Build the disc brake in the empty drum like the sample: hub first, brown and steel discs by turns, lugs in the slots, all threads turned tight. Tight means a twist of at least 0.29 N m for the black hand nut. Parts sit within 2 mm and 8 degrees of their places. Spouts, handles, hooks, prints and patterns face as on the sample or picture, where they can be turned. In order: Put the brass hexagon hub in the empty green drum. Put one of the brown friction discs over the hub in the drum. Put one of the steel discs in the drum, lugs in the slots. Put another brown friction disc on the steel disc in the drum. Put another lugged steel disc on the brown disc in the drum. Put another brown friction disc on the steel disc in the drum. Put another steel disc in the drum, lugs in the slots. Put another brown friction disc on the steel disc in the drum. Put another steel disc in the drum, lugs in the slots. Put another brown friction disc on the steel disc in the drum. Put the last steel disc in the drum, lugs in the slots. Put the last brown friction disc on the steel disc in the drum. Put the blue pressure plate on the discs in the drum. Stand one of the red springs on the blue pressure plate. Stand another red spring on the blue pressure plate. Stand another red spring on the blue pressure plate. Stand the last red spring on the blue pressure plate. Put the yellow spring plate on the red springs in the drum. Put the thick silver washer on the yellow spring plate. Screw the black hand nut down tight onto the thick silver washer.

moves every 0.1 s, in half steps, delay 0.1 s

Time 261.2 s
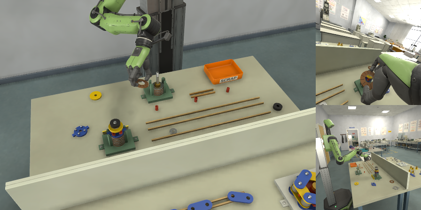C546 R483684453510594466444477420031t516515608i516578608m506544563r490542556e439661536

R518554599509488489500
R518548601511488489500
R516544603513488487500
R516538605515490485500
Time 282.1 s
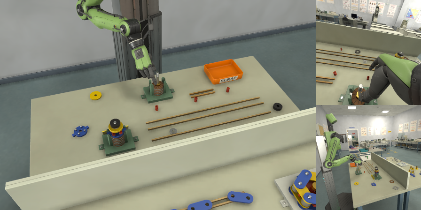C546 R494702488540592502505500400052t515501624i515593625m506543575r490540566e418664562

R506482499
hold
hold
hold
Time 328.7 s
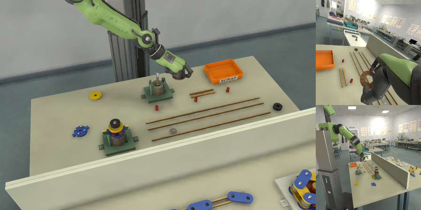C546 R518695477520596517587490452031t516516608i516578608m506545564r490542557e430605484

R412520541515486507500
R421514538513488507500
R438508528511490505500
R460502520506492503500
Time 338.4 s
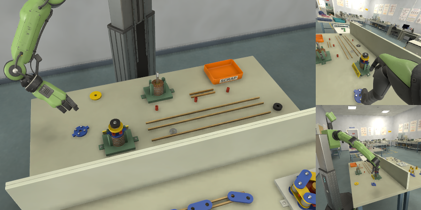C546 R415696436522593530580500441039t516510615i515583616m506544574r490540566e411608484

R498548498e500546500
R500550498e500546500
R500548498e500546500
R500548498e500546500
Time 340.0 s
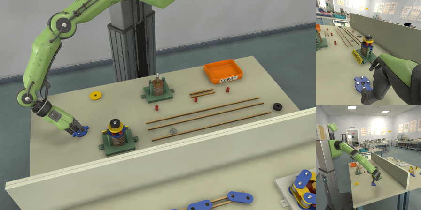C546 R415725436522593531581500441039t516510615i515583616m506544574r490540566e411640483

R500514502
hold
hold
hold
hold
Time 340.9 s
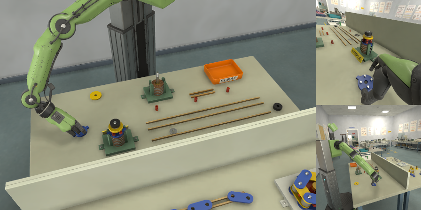C546 R416731438526592530576500435039t516510615i515583616m506544574r490540566e410642486

R507530505498512500500
R502524502496508502500
hold
R500504500
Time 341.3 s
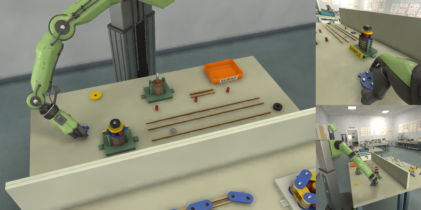C546 R417736439528592527570500429039t516510614i515583616m506544574r490540566e409645488

Rt499500500i500501500
hold
Rt499503496i500497494
R502506500t500505493i500496492
R502510502498502500500t501505493i501495493
R500510500498504502500t501504496i501495497
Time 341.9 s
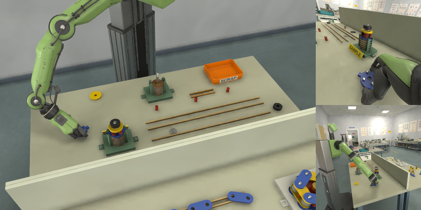C546 R417737439527592527570500429034t515513611i515580610m506544574r490540566e409645488

R498510502498504502500i501495500m500500502
Ri500499500
R498510502t499504500i500497499m500500501r500500498
R500510502502502500500t499505499i500495498m500500497r500500497
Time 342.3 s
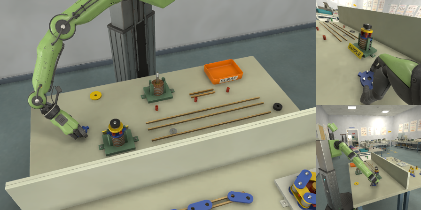C546 R418737439527593525569499428031t517515607i516578608m506544572r490540566e409646489

R500508504r500500497
R500502504504498498500m500500497r500500497
R500492504504494498500m500500497r500500497
R500484504504490498500r500500497
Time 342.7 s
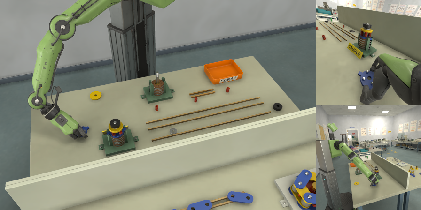C546 R417737439527593525569499428031t517515607i516578607m506544569r490540563e409646489

R500476502502486500500i501495499m500500497r500500497
R502468502500480500500
R502466500498476500500m500501498r500501498
R500472500498478500500
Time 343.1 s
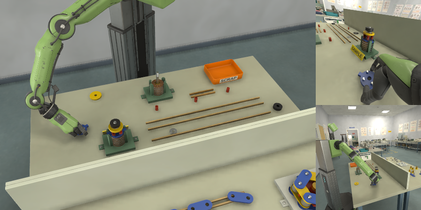C546 R417733439525592529576500435030t516516608i516579608m506544565r490540559e410643487

R500480500500484500500
R500488502m500500499r500501499
hold
hold
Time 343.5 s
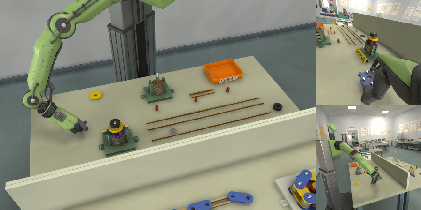C546 R417729439521593531583500444031t516516608i516579608m506545564r490542558e411640484

hold
hold
R500494500
R500484500e500484500
R502472500e500470500
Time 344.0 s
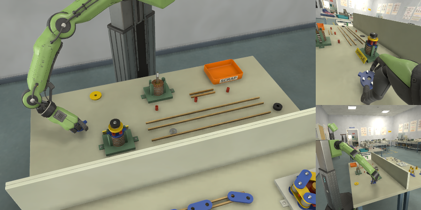C546 R417729440521593531583500444031t516516608i516579608m506545563r490542557e411640484

R502460500e500458500
R502452502e500456498
R500442502e502450498
R500442502e502450498
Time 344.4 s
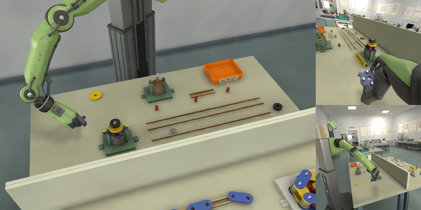C546 R417720439522593531583500444031t516516608i516579608m506545563r490542557e411633484

R500444502e502450498
R502450502e500452498
R502448502e500452498
R502450504e500452500
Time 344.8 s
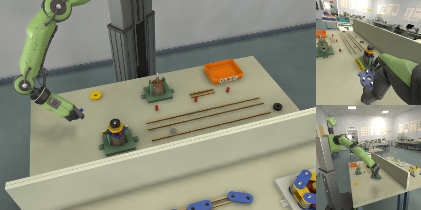C546 R417709439522592532583500444031t516516608i516579608m506545563r490542557e411623484

R502450502e500452500
R502452502e500452500
R502448502e500452498
R502450504e500452500
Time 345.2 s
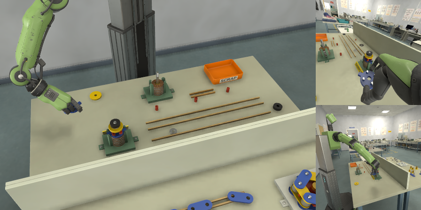C546 R417699439522592532583500444031t516516608i516579608m506545563r490542557e411613484

R500448502e500452498
R500448502e500452500
R500450502e500452500
R502450502e500452498
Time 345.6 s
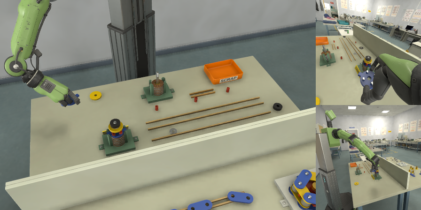C546 R417689439522592532583500444031t516516608i516579608m506545563r490542557e411603484

R502450504e500452500
R502452502e500452500
R502460502e498454502
R502470502e498464502
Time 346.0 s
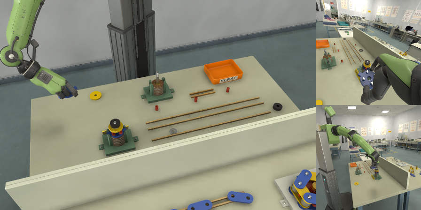C546 R417680439522592532583500444031t516516608i516579608m506545563r490542557e411593484

R500482502e500478502
hold
hold
hold
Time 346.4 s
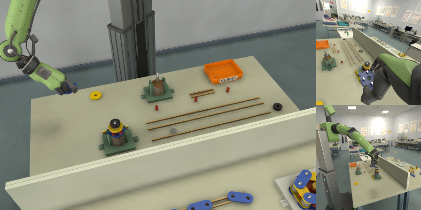C546 R417677440521593531583500444031t516516608i516579608m506545563r490542557e411588484

hold
hold
B500500503
B500500514
B500500526
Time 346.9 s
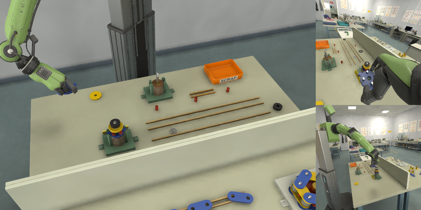C546 R418677439521593531583500444031t516516608i516579608m506545563r490542557e411588484

R504498498 B500500531
B500500521
R500498500
hold
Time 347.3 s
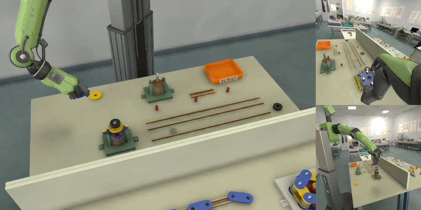C546 R429677434519593533587500450031t516516608i516579608m506545563r490542557e418588479

hold
hold
hold
hold
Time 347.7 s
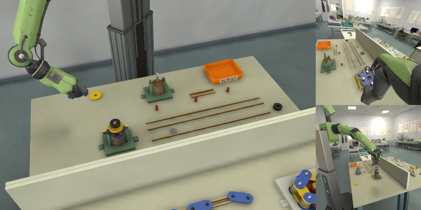C546 R427677435519593532587500450031t516516608i516579608m506545563r490542557e418588479

R513514509500502500500
R522532520500504500500
R538550534502506500500
R550560543502508502500
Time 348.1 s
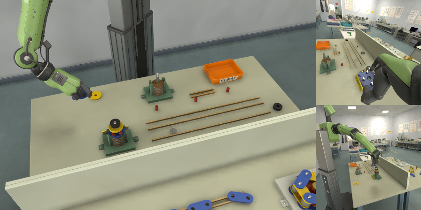C546 R430681437520593532586500448031t516516608i516579608m506545563r490542557e417588480

R561564552502510502500
R566560558502510500500
R570554561502510500500
R573546565502510500500
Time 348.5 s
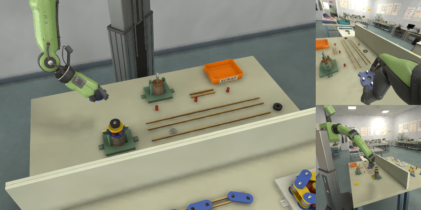C546 R443694448522592533582501443031t516516608i516579608m506545563r490542557e414591484

R575538567502510500500
R579530569502510500500
R581522570502510500500t501504499r500501499
R581512572504512500500
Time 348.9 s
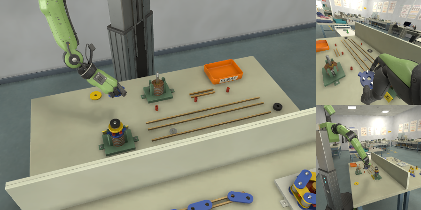C546 R459701462524591533578502437031t516516608i516579608m506545563r490542557e412594489

R582502574504512500500
R580492575504510500500
R579484573502510502500
R577476571502512502500
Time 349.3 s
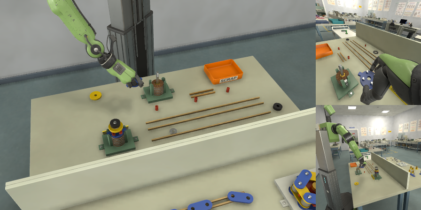C546 R476701477526591533573504431031t517516608i516579608m506545563r490543556e409597495

R569478564500516500500
R557486553500518498500
R533502533498518496500
R514514515498514498500
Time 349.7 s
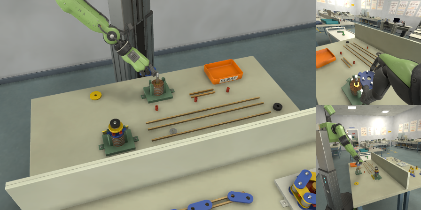C546 R489698489530591530564504423031t517516608i516579608m506545563r490543556e407603505

R500516504
hold
hold
R500500500500500500500
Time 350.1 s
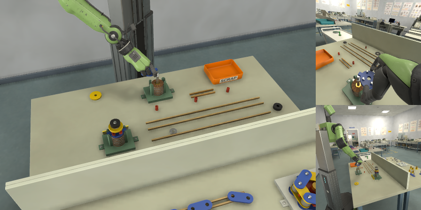C546 R490700490532591527560503420031t517516608i516579608m506545563r490543556e406608512

R500500500
hold
hold
R517500510500508500500
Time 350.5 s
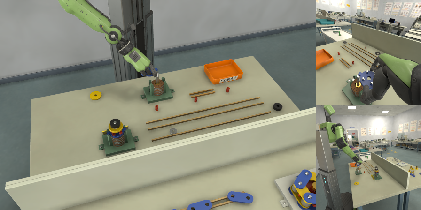C546 R489700490532591527560503420031t517516608i516579608m506545563r490543556e406608512

R534504521500516498500
R541508526498520498500
R536512523498516500500
R523514514500512500500
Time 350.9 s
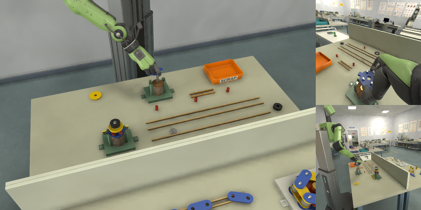C546 R496702494535591524552502415031t517516608i516579608m506545563r490543556e408615521

R508514503
R500516498500504500500
R498518498502504500500
R498532500502510498500
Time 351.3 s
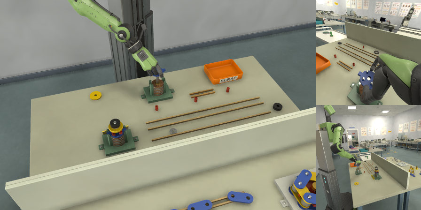C546 R498705495536591522548502412031t517516608i516578608m506545563r490543556e411620528

R500544500504512498500
R500546502502510500500
R500538500
R500528500498500502500
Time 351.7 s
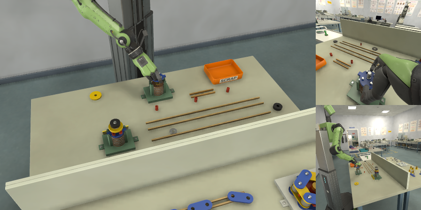C546 R498713495539590521541503409031t517516607i516579608m506545563r490543556e415626534

R500520500498500502500t498504499
R500516500
R500516500498500500500
R500516500
